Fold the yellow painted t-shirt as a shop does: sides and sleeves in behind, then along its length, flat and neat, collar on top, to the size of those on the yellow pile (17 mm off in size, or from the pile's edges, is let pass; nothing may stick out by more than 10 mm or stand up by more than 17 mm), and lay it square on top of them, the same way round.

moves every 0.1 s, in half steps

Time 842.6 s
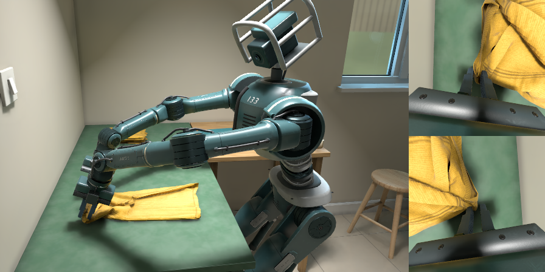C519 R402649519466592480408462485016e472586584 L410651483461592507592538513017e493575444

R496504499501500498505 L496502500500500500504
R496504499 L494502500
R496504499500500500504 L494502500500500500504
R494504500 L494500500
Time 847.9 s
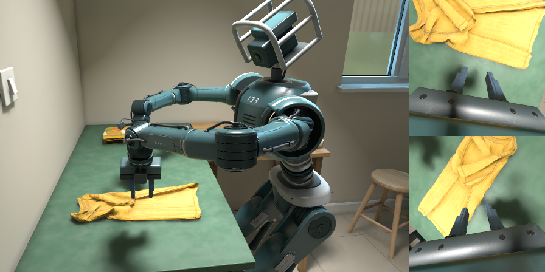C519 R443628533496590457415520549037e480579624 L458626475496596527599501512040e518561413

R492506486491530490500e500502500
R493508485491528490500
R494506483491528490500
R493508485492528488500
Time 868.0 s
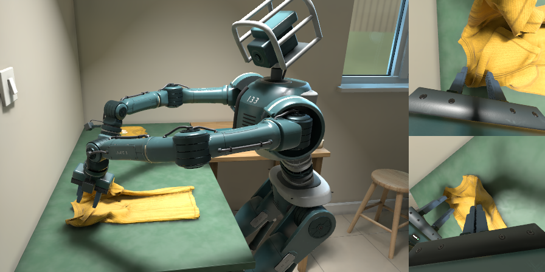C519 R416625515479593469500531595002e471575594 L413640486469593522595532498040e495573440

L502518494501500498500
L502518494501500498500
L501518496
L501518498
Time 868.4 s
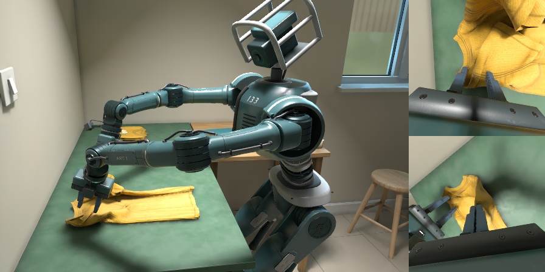C519 R416625515479593469500531595002e471575594 L413644485471593522595531498040e495575440

L500520500
L500520500
L500516500
L500512500500500500496
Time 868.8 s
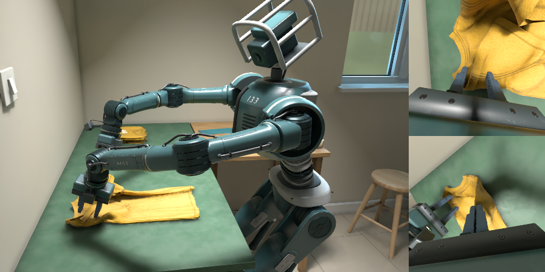C519 R416625515479593469500531595002e471575594 L413648484470593522595531498040e495577441

hold
L497504501500500500496
hold
L498502499501500498497
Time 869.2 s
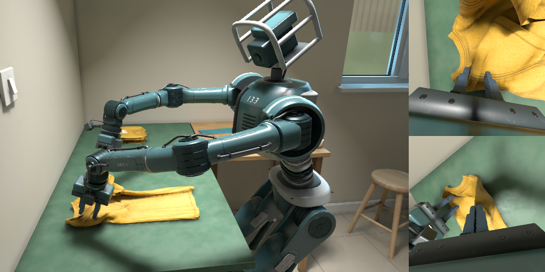C519 R416625515479593469500531595002e471575594 L413649485470593522595531498033e495578441

hold
L498502499500500500496
hold
L497502501500500500497
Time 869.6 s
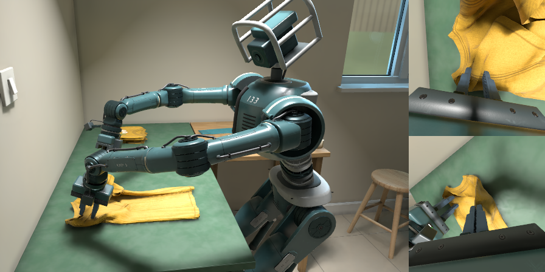C519 R416625515479593469500531595002e471575594 L413649485471593522595530498026e494578442

hold
L498502499500500500496
hold
L497502501500500500497
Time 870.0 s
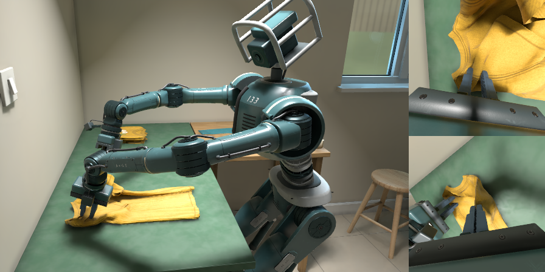C519 R416625515479593469500531595002e471575594 L412650484471593523595530498019e494579442

L497500501500500500495
L497500501500500500495
L498500499
L500502500500500500496
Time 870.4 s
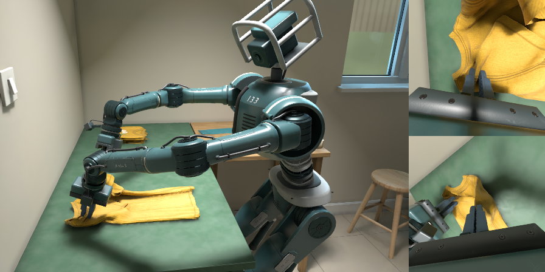C519 R416625515479593469500531595002e471575594 L412650485471593523595530498011e494579443

L500502500
L500502500500500500497
L498502499
hold
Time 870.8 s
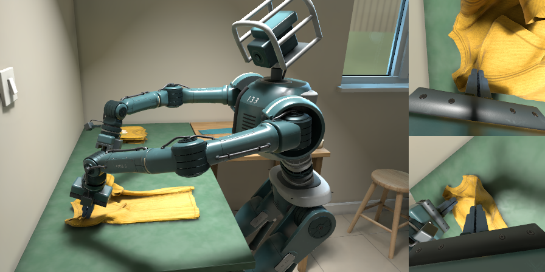C519 R416625515479593469500531595002e471575594 L412650485471593523595530498002e494579443

hold
L498500499
L498500499500500500504
hold
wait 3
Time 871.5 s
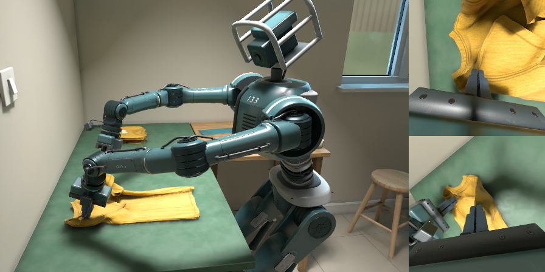C519 R416625515479593469500531595002e471575594 L411650485471593523595530498003e494580443

L500496500497500501500e497488501
L498490499497498503500
L499484497494498504500
L498482493493498506500
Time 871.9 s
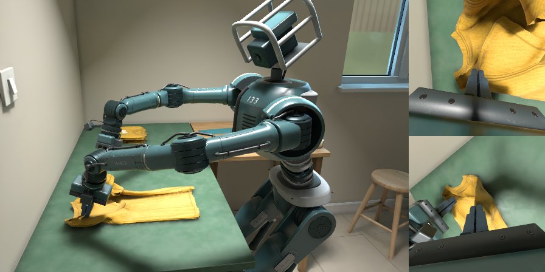C519 R416625515479593469500531595002e471575594 L411649484469593520595532498003e494577443

L497480492493498506500
L496482494496496505500
L497484492496496505500
L497486490493498506500
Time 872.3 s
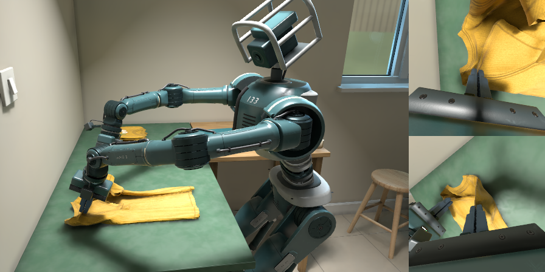C519 R416625515479593469500531595002e471575594 L410645483465592516593536499003e494574441

L496486488493498506500
L494486487495496507500
L493486485495496507500
L493490485496498505500
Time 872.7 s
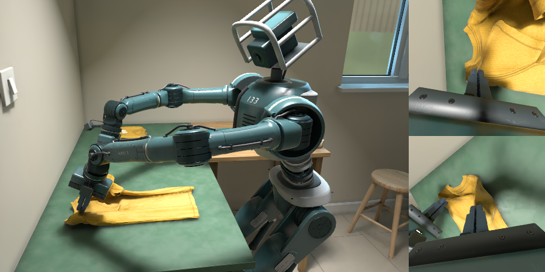C519 R416625515479593469500531595002e471575594 L409642480460591511591540499003e495571440

L494492487498498506500
L495494490
L498496493499498502500
L499498497
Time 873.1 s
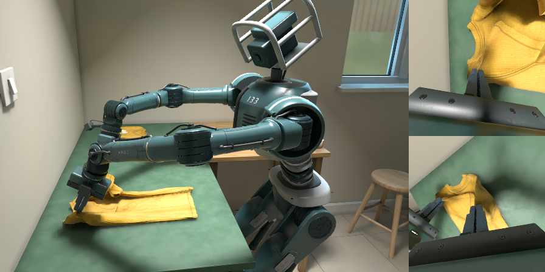C519 R416625515479593469500531595002e471575594 L408640477457590509590543500003e496570438

hold
hold
hold
L499506502
L499514504
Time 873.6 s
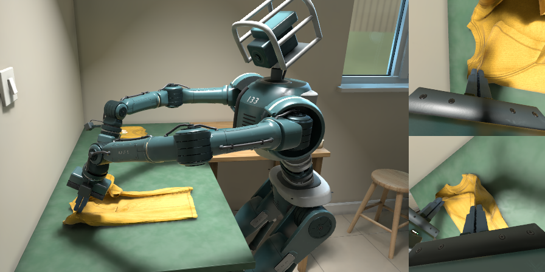C519 R416625515479593469500531595002e471575594 L408641478457590509590543500003e495571439

L497518503
L497520503501498503500
L496522505
L496524505502498501500
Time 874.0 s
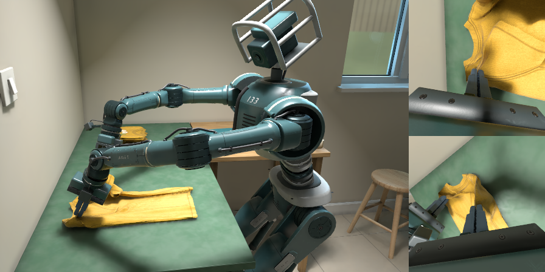C519 R416625515479593469500531595002e471575594 L407646479456590509590544501003e495573440

L496522505500496500500e496508511
L496520505e498504510
L497518503501498503500e498506506
L497516501502498501512
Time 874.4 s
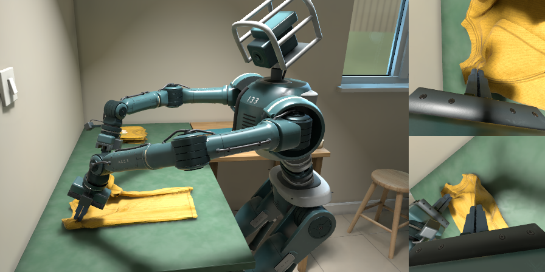C519 R416625515479593469500531595002e471575594 L407650479456589509590544503003e494575442

hold
L497502501
hold
hold
hold
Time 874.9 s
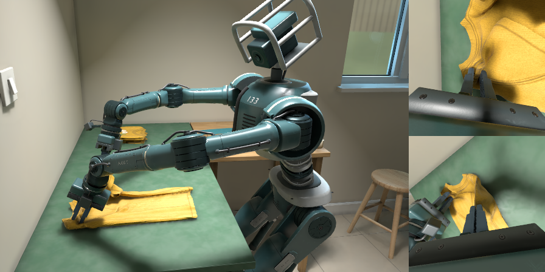C519 R416625515479593469500531595002e471575594 L406651479456589509590544504015e494576443

L498500499500500500506
L496498499
L497498501500500500503
L497498501
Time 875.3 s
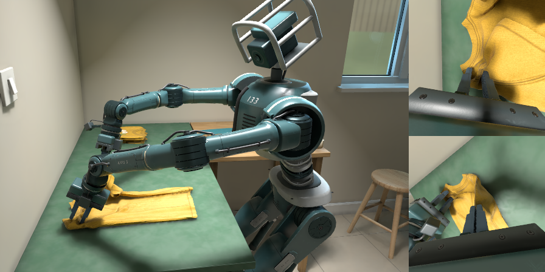C519 R416625515479593469500531595002e471575594 L406650479456589509590544504023e494576443

L498496499500500500503
L498496499
L501494498
L503486497
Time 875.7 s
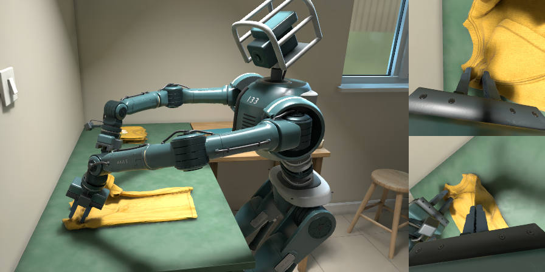C519 R416625515479593469500531595002e471575594 L406649479456589509590544504026e494576443

L507476494503500499504
L511464489507498494500
L519456484507498492500
L526456482508498490500
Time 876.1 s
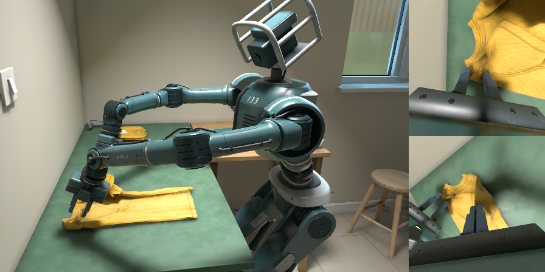C519 R416625515479593469500531595002e471575594 L408642477459590512591541506030e496572438

L536462479509496488500
L551466479508496486500e526472459
L566466478506498483500e533472453
L579470479507498481500e538472450
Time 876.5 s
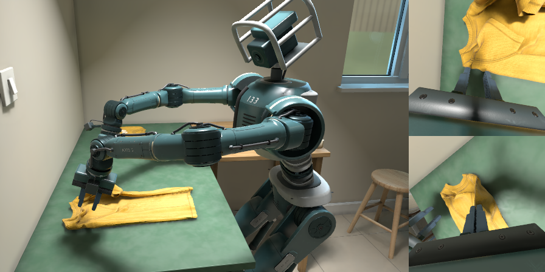C519 R416625515479593469500531595002e471575594 L419634473467593516594531510030e501566429

L585474479508498479500
R497500497498502499500 L584478483508498479500
R495500492498508499500 L579480489507498481500
R492504486496512499500 L574484496506500483500
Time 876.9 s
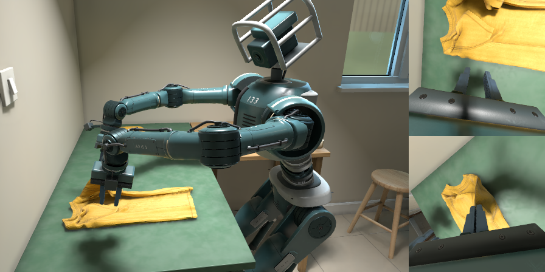C519 R416625514479593469502532595002e470575593 L437629469480596521598517514030e511563419

R489506483494516500500 L569488499506502485500
R488506480490522498500 L566490502505504487500e531490475
R488508476491524496500 L561492502505502487500
R488508476491524496500 L552494503504502489500
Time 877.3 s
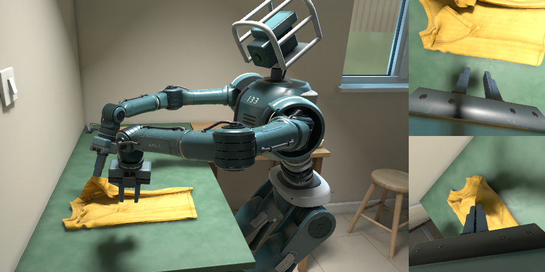C519 R413626510476591467517537591002e470577589 L451626469490596525599507513030e518561414

R488510476490524498500 L544498504504502491500
R490512477490522498500 L533500504
R491512479493522497500 L522500504501500496500
R491512477493524497500 L510500502
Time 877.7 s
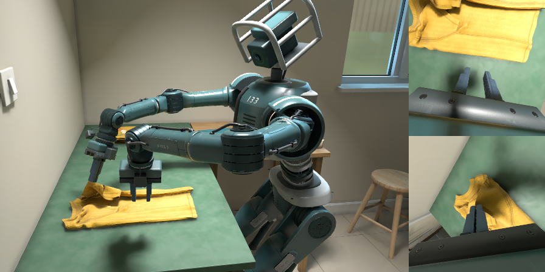C519 R411629505472590465533543584002e471579585 L458626470494596527599503512030e521562411

R491512477493524497500e503502480
R493514478491522496500e502504479
R493514480491522496500e502506479 L500500500
R495518479491522496500e502508479
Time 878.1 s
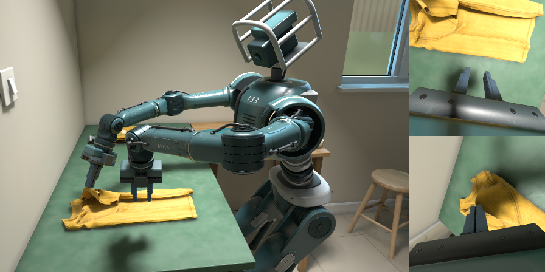C519 R409631500469588465548547574002e471580580 L459626470495596527599502512030e521562411

R493518478493522497500
R495520479493520497500
R495520479493520497500
R495522479491522496500
